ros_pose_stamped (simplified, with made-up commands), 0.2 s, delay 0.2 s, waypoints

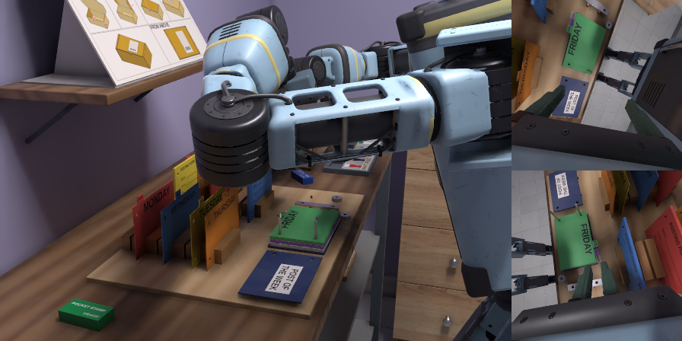R 397 -114 974, 0 51 -86, 100 1 0, 17. L 325 94 1075, -29 -16 -94, -94 -12 32, 110. Base. Camera 73 1080 1357, 31 -90 -31, -95 -32 0
right_pose: {position: {x: 0.3965, y: -0.1136, z: 0.9743}, orientation: {x: -0.679, y: -0.684, z: -0.188, w: 0.189}}
right_gripper: {position: 0.0165}
left_pose: {position: {x: 0.3246, y: 0.0940, z: 1.0754}, orientation: {x: 0.745, y: -0.645, z: -0.060, w: 0.160}}
left_gripper: {position: 0.1096}
base: {forward: 0.0000, left: 0.0000, turn_left: 0.000}

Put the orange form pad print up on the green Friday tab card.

right_pose: {position: {x: 0.4368, y: -0.1958, z: 0.9871}, orientation: {x: -0.645, y: -0.652, z: -0.281, w: 0.284}}
left_pose: {position: {x: 0.3305, y: 0.0526, z: 1.0846}, orientation: {x: 0.728, y: -0.681, z: -0.024, w: 0.070}}
base: {forward: -0.0003, left: -0.0004, turn_left: 0.000}
